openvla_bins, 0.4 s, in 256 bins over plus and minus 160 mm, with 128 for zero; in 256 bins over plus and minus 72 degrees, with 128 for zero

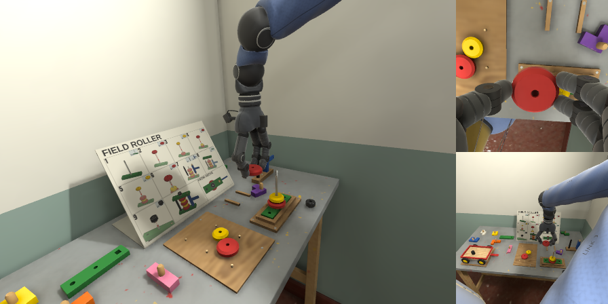R 69 43 627, 6 94 32, 60 -29 74, 49, tips 0 -34 176, 15 37 178, -15 38 178. Base. Camera 423, -7 -94 -32

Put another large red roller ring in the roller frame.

176 117 137 128 128 128 57 128 128 128 128 128 128 128 128 128 128 128 128
